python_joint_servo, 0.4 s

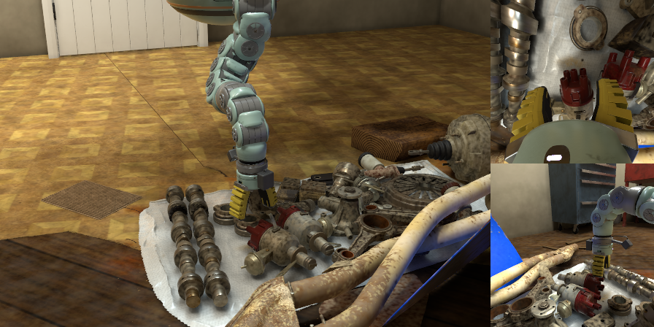R joints 16 -5 17 30 36 -35 -19, 429 -73 110, -4 4 -100, -34 94 5, 63. Torso joints 10. Camera 1700 -518 741, -88 30 -36, 32 95 -1
arm.servo_j([0.280, -0.080, 0.289, 0.529, 0.622, -0.609, -0.328])
arm.gripper.move(0.063)
torso.move(0.010)

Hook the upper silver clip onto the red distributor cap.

arm.servo_j([0.016, -0.008, 0.366, 0.478, 0.760, -0.605, -0.136])
arm.gripper.move(0.014)
